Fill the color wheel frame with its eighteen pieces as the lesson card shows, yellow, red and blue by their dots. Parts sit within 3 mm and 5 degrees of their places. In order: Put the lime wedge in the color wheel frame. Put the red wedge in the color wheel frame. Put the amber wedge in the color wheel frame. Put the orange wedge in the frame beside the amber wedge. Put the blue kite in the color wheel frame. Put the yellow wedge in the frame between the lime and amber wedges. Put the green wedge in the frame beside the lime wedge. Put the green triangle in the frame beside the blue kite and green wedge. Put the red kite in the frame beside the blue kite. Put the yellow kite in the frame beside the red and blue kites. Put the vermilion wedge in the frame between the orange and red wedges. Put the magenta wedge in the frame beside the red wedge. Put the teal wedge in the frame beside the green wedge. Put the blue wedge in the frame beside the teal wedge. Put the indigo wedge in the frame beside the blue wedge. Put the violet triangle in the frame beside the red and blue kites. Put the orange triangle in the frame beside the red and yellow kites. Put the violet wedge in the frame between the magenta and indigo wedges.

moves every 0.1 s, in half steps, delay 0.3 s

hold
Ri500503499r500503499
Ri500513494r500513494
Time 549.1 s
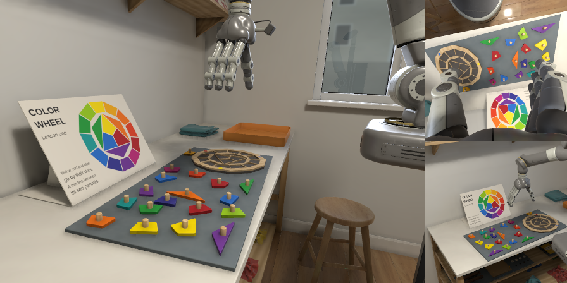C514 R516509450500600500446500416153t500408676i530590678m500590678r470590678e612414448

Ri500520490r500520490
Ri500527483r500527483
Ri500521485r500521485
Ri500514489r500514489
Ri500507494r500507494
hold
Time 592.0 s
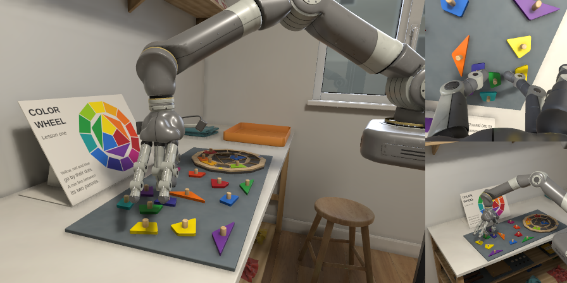C514 R474569405509599495485496401032t500472676i530625657m500527678r470625657e554459441

R485522470
R492518488
hold
R500502500
hold
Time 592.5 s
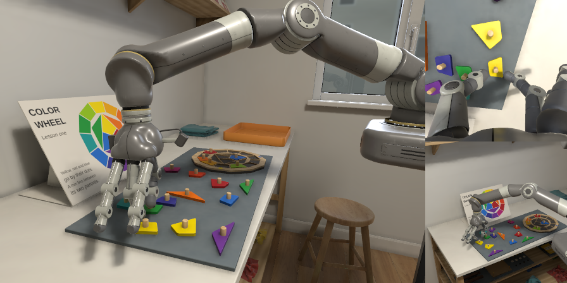C514 R466574388509599495485496401032t500472676i530625657m500527678r470625657e548475426

hold
R500508500t500505500m500496500
R502518501
R502522501t500505500m500496500
R500520500t500505500m500496500
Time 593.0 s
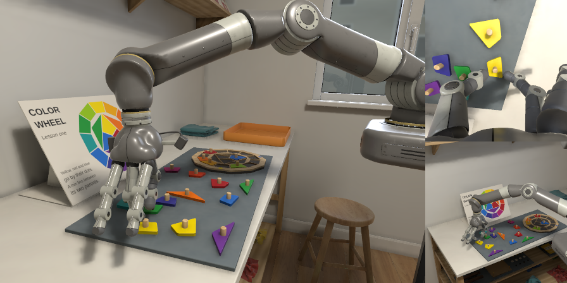C514 R466575388508600495485496401032t500472676i530625657m500527678r470625657e548476426

R500514500t500505500m500496500
R500510500t500505500m500496500
Rt500505500m500496500
Rt500505500m500496500
Rt500505500m500496500
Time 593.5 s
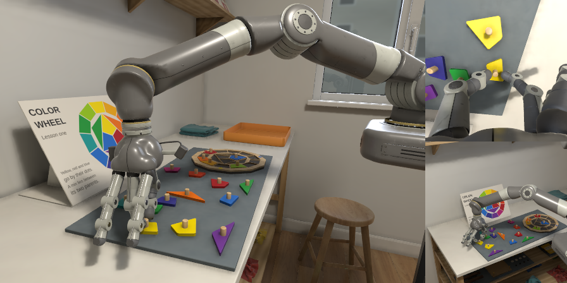C514 R466580388508600495485496401018t500479676i530625657m500520678r470625657e547478426

Rt500502500m500496500
Rt500502499i500499501m500497499r500499501
Rt500504498i500493506m500494497r500493506
R500498500
R499484502t500505498i500492506m500494498r500492506
R501468503i500492506r500492506
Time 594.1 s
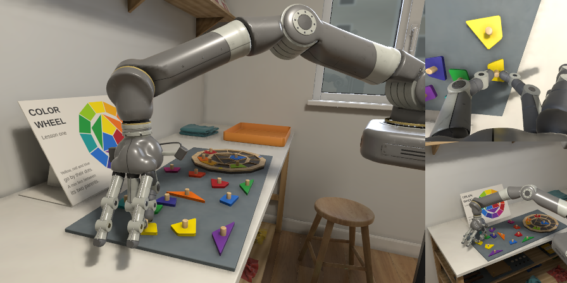C514 R466580388508600494485496401010t500484676i530624657m500517678r470624657e547478426

R507456514500502500500i500492506r500492506
R513452530i500492505m500493498r500492505
R522462555500504500500
R534480579500506500500i500495503r500495503
R543492599498508499500
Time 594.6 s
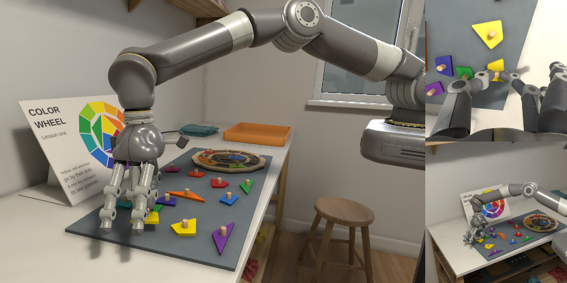C514 R467573390508600495484496401009t500485676i530612667m500516678r470612667e548474427

R547498609499508497500
R550500613501508498500
R550500613501508498500
R550498613500508500500
R549498614500508500500
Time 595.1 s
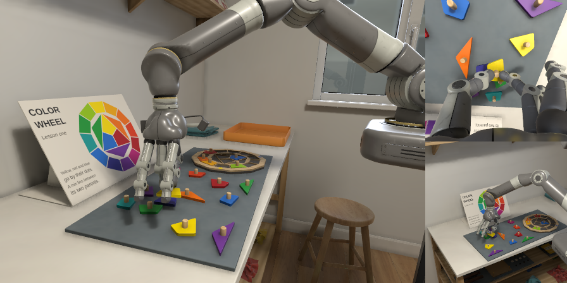C514 R478569415507600494478495403009t500485676i530606671m500516678r470606671e556457443

R550498613501508498500
R548500612501508498500
R548500612501510498500
R547500614501508498500
R550500613501508498500
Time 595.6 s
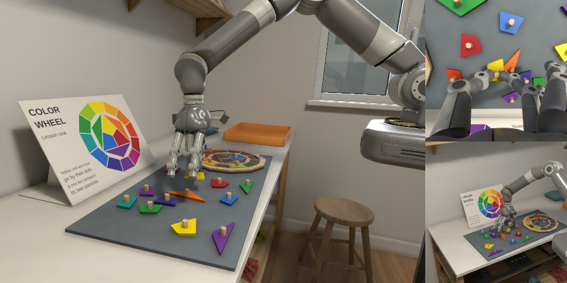C514 R491569446506600493471495405009t500485676i530605671m500516678r470606671e567445460

R550500613500508500500
R547498609500508500500
R544500601501508498500
R535506582501506498500
R526510561501506498500e510502517
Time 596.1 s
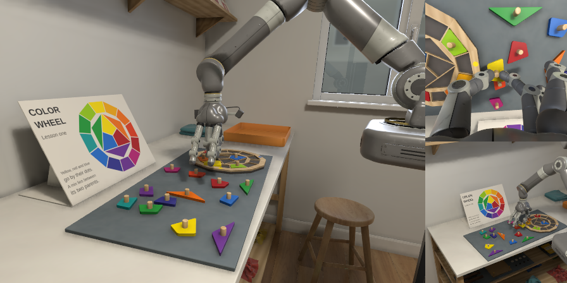C514 R505569478506600492463495407009t500485676i530605671m500516678r470606671e577439473

R516520535
R505526513
R501526503
R500518500
hold
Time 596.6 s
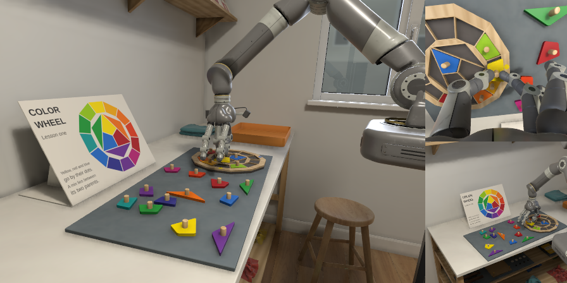C514 R512572495506599492458495409009t500485676i530605671m500516678r470606671e582440481

R500502500
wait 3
R501500498
R501502498
R500504500
R500506500
R500508500
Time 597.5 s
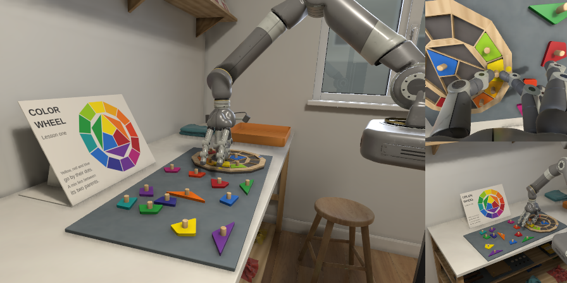C514 R512576495506600493458496409009t500485676i530605671m500516678r470606671e580442482

R500510500
R500508500
R500504500
hold
hold
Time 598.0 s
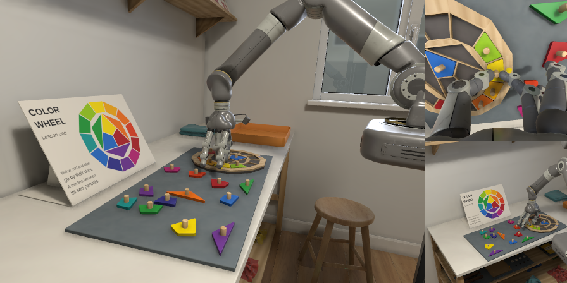C514 R512578495507599492458496409009t500485676i530605671m500516678r470606671e579443482

Rt500502500m500497499
R500498500t500501500m500500501
Rt500499500m500502500
R500494500t500497500m500503500
R500478500t500496499m500504499
R499462497499502502500t500491500i500505497m500507500r500505497
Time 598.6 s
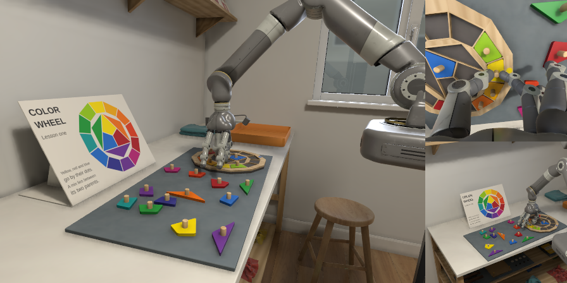C514 R512578495506600492458496409010t500484676i530605671m500517678r470606671e579443482

R491460485t500490500i500512492m500507500r500512492
R483468469500504500500i500514490r500514490
R467484440501508498500t500495500i500512491r500512491
R453496417501510498500i500508493r500508494
R441500399500510500500i500505496m500501500r500505496
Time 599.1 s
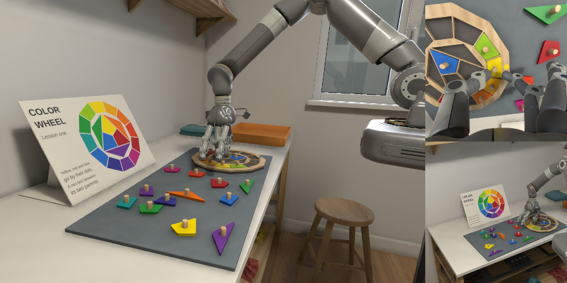C514 R512571494505600492458495410025t500476676i530610668m500524678r470611668e582439481

R437500388500512500500
R434500385500514500500r500501499
R432500384500514500500
R432500384499512502500
R434500385499512502500i500500499
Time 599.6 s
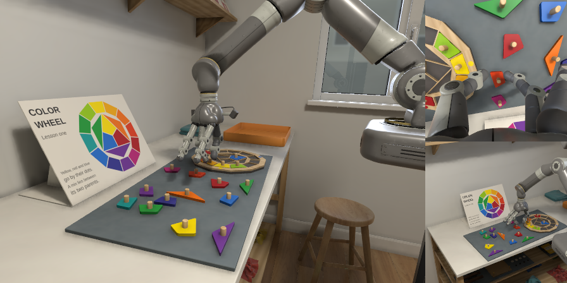C514 R498569470506600492449496414032t500471676i530624657m500526678r470624657e573441470

R435500383499514502500
R435500383499514502500i500501499
R435502388499512502500
R440506396499512502500
R451514416499510502500
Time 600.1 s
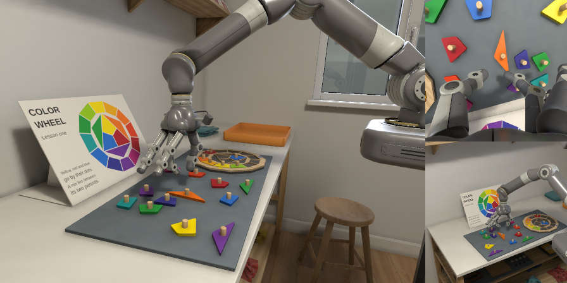C514 R479569437505600491438496422032t500471676i530623658m500527678r470625657e561450453

R466522438499506502500
R480522465
R490518487499502502500
hold
hold
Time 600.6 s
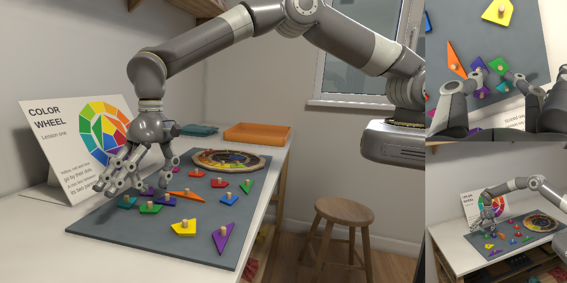C514 R465572411504600491430496429032t500471676i530625657m500527678r470625657e551465438

R500500500
hold
R502502501t500505500m500495500
R501508503t500506500
R501516503t500506500m500495500
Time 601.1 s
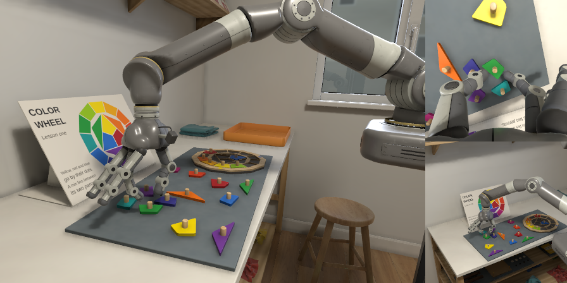C514 R463574409503600491429496429032t500471676i530625657m500527678r470625657e550468437

R499522502t500506500m500495500
R499522502t500506500m500495500
R500516500t500506500m500495500
R502508501t500506500m500494500
Rt500506500m500494500
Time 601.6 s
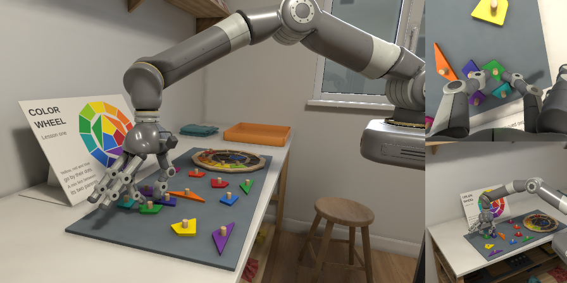C514 R464578410503600491429496429020t500478676i530625657m500521678r470625657e549469437

R500500500t500501499m500498499
R500502500t500503498i500497503m500494497r500497502
Rt500504498i500493506m500493497r500494505
Ri500493506r500493506
Ri500493506r500492506
